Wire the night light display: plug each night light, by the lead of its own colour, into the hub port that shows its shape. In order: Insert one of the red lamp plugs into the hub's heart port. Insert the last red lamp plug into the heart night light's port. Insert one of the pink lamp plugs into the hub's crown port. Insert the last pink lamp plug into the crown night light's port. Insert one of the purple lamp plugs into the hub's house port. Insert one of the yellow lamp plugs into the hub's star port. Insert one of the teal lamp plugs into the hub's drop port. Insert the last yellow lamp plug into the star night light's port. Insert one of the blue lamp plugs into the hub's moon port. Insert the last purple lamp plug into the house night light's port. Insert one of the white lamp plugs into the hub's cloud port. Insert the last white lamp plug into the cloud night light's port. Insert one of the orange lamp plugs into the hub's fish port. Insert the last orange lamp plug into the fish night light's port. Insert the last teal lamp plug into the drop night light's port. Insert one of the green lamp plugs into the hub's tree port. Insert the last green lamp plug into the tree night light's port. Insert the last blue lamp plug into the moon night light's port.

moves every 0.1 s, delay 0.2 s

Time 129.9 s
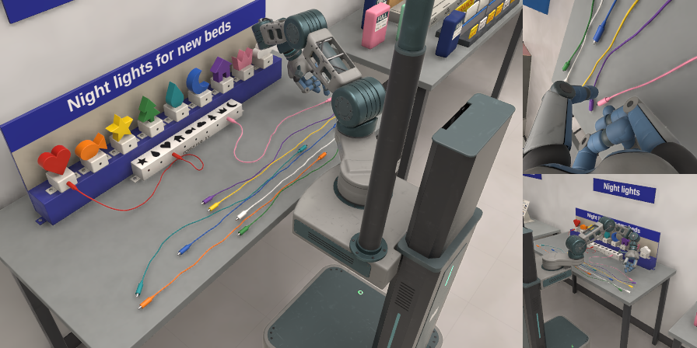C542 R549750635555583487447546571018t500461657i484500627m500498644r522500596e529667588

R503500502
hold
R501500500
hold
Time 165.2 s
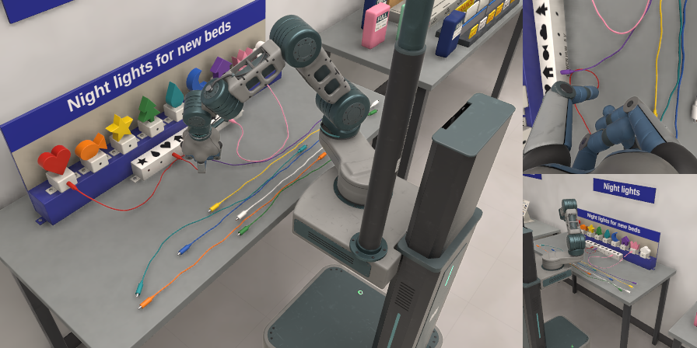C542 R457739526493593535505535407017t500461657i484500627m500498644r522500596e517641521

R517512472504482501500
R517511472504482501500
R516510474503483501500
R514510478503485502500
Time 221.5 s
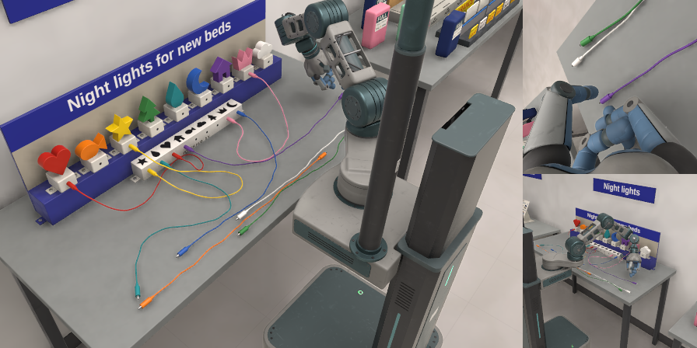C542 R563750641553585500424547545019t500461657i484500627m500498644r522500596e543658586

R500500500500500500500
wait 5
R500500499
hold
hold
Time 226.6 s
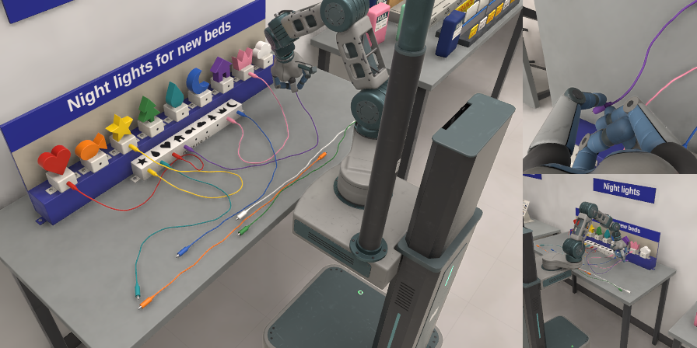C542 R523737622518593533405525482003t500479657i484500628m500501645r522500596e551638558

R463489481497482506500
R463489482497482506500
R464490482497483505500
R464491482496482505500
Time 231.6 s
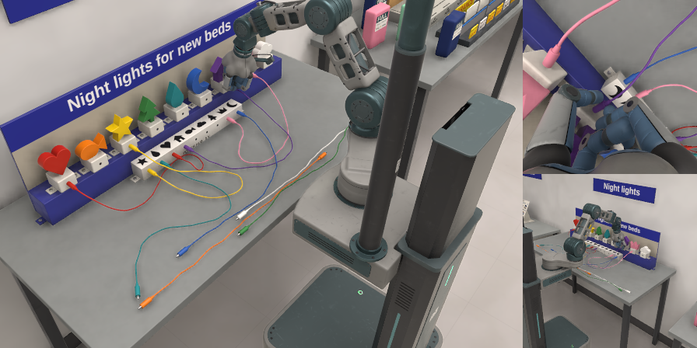C542 R475735616478596518442502419009t500471655i484500628m500498645r522500596e541643563

Rt500493503
hold
hold
hold
hold
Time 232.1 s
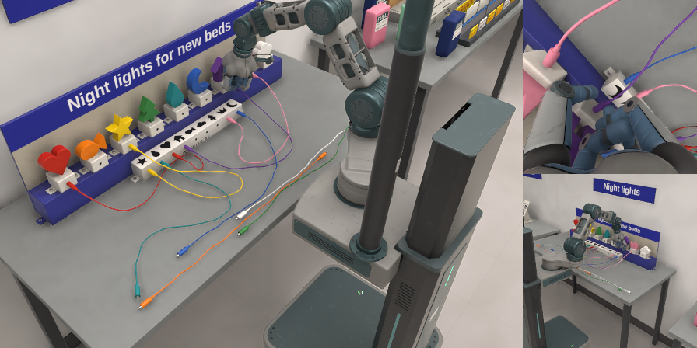C542 R475735616478596518442502419019t500461657i484500627m500498644r522500596e541643563

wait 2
R501501501
hold
R500500501
hold
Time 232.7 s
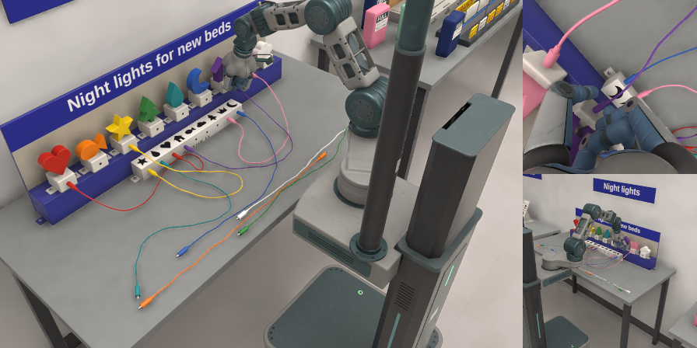C542 R475735616478596518442502419019t500461657i484500627m500498644r522500596e541643563

R500500501
R501499500
R502496498
R504492493500499500500
R506487482500496499500
R509483472501493498500
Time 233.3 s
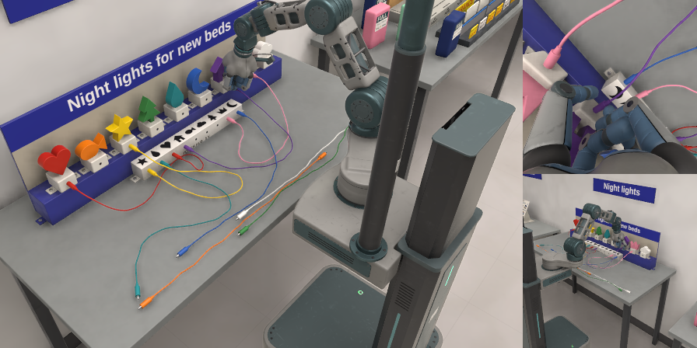C542 R475734616478596519441502419018t500461657i484500627m500498644r522500596e541642563

R509488460502488497500
R508497453503484497500
R507504450504483497500
R507507450504483496500
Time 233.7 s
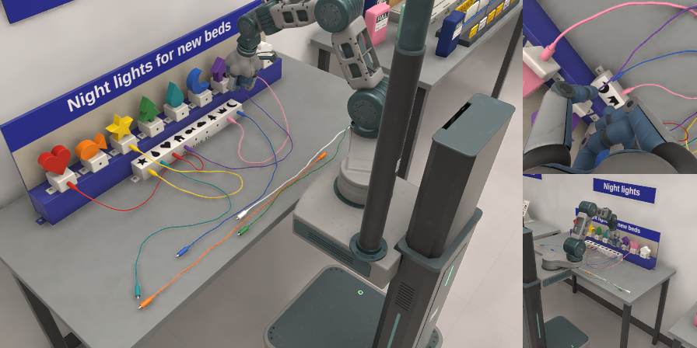C542 R478729605478596518450505413018t500461657i484500627m500498644r522500596e547637556

R508509451504482496500
R507510451504482497500
R507510451504482498500
R507510451505483498500
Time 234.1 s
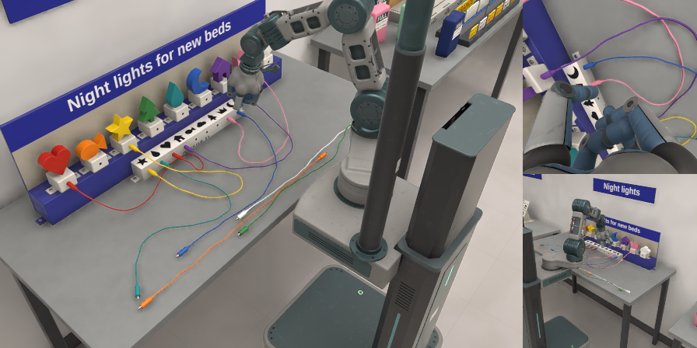C542 R481731583478596518475513404018t500461657i484500627m500498644r522500596e553633546

R507510451505483498500
R507510451504482498500
R508511451504482498500
R508511451505483499500
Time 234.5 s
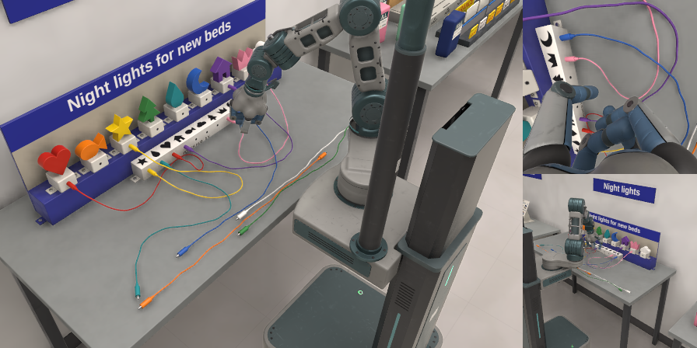C542 R483735562476595520501521402018t500461657i484500627m500498644r522500596e556631540

R507510451505483500500e499501489
R507510452505483500500e497502488
R508510452505483500500
R507511452505482501500
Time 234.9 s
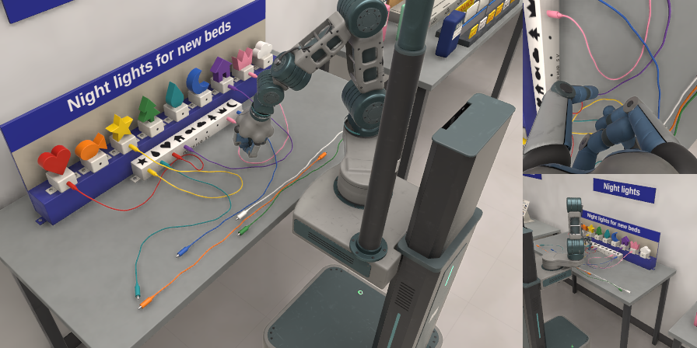C542 R486740541472594520527528408018t500461657i484500627m500498644r522500596e556631535

R507511452504482501500
R507510453504483501500
R507509457504485501500
R506509461504486502500
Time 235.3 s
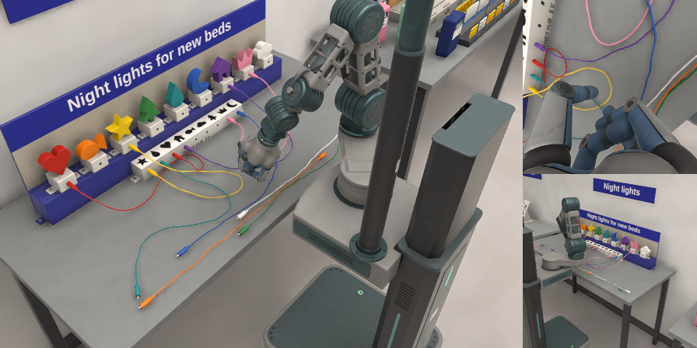C542 R488744520466592520549535420018t500461657i484500627m500498644r522500596e552631529

R505507468503488502500
R503506476502491501500
R502504484501495500500
R502502490500497500500
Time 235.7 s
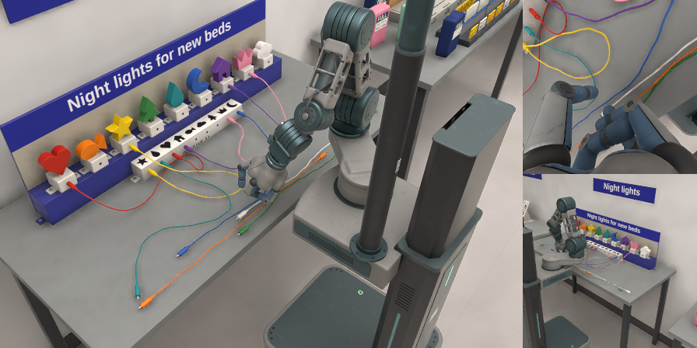C542 R490748503460590518563541435018t500461657i484500627m500498644r522500596e546633521

hold
R500500499
hold
hold
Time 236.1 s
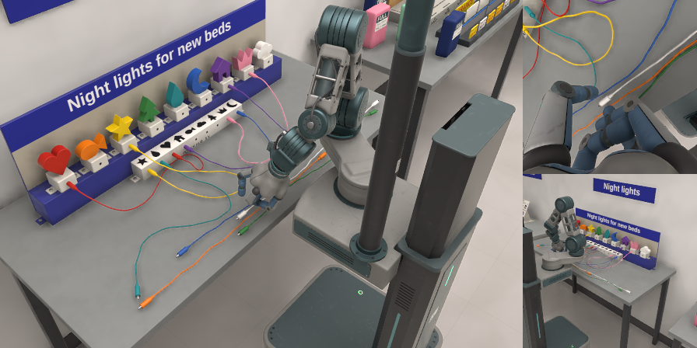C542 R491749498458589516567542439018t500461657i484500627m500498644r522500596e543633518

hold
R500500500
hold
hold
R499500500
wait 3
R499504499502500500500
R497509497503501499500
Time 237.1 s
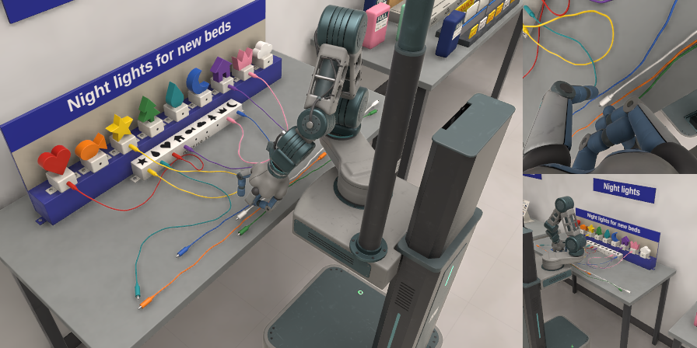C542 R491749498459590516567542439018t500461657i484500627m500498644r522500596e543633518

R495516495506502499500
R494521495507502499500
R496521496506502499500
R498518498504501499500
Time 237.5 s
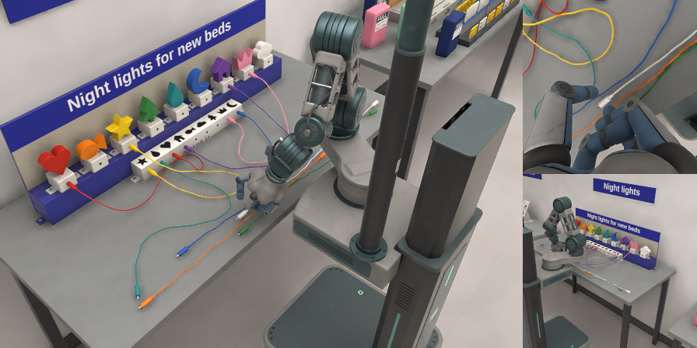C542 R489753497460589521566544440018t500461657i484500627m500498644r522500596e539635512

R500512499
R500507499
R500503500
hold
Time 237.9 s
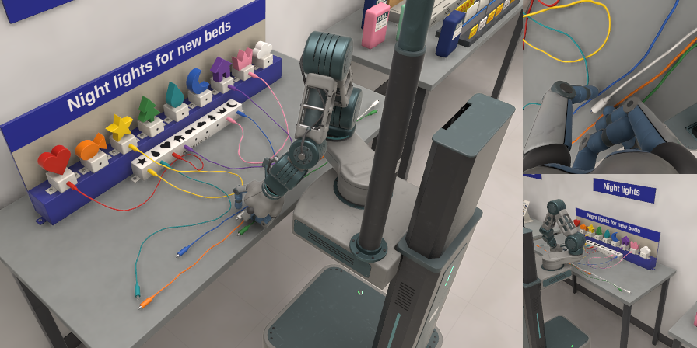C542 R488761496462588528566547442018t500461657i484500627m500498644r522500596e534640502

hold
Rt500512501
hold
Rt500513500
Rt500509499
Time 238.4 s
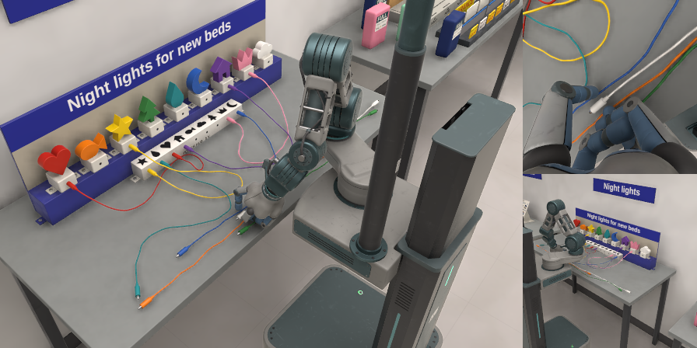C542 R488761496461588527566547442016t500463658i484500627m500498643r522500596e534641502

hold
hold
Rt500507499
Rt500510498
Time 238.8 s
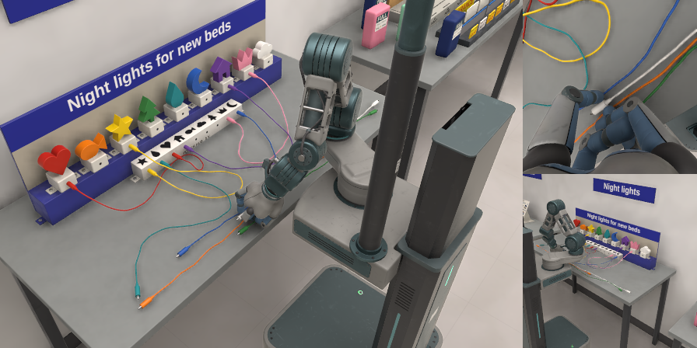C542 R488761496461588527566547442005t500473658i484500627m500498643r522500596e534641502

Rt500513496
Rt500516495
R501503499500500499500t500517493
Rt500518491
